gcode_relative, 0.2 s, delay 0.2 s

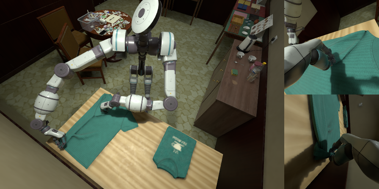R 762 -645 842, 66 7 -75, -11 99 -1, 0, tips 21 55 151, 33 69 155, 5 63 153. L 419 -314 845, 0 1 -100, -3 100 1, 0, tips 20 -60 149, 34 -60 152, 6 -70 154. Base. Camera 1006 -14 2012, -56 2 -83, -3 100 5

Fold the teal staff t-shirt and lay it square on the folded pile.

T1 G91 G1 X1.5 Y0.3 Z-3.3
T2 G91 G1 X1.6 Y3.0 Z-5.3 A-0.2 B0.1 C0.0 S0.0
